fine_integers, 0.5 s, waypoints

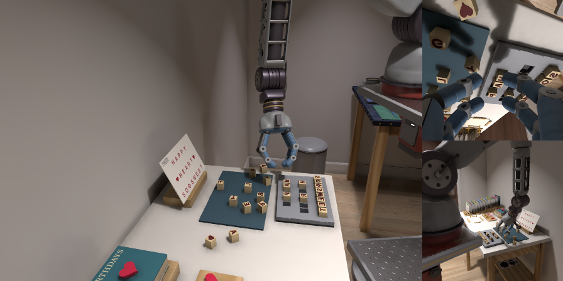R 607 104 76, -2 50 -87, -100 -4 0, 25, tips 18 -21 146, 18 20 146, -18 21 146, -18 -20 146. Base. Camera 800 862 491, 0 -92 -40, -100 3 -6
60737,10370,7624,-19647,18937,5229,2512,1804,-2064,14635,1842,2048,14619,-1842,2054,14645,-1842,-2022,14613,0,0,0

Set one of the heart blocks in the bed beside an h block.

63877,4661,6762,-9667,24578,2633,2548,1803,-2094,14625,1842,2122,14614,-1842,2035,14611,-1842,-1986,14587,-20,8,-1
